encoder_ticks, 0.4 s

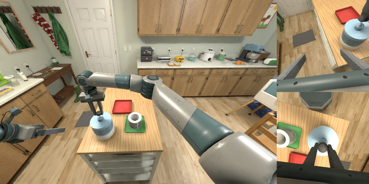R joints 88 -4 -85 70 -94 94 -100, 626 136 224, 0 0 -100, 11 99 0, 35. L joints 40 79 -43 127 -114 58 25, 571 389 220, 57 -24 -79, -38 -92 0, 128. Torso joints 821. Base. Camera 141 -18 703, 79 -20 -58, -25 -97 0
3047,2006,1084,2845,980,3121,906,35,2507,2949,1557,3492,754,2706,2337,128,821,0,0,2048

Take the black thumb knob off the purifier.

3045,2008,1090,2849,977,3126,1324,0,2506,2949,1556,3492,754,2706,2337,128,821,0,0,2048
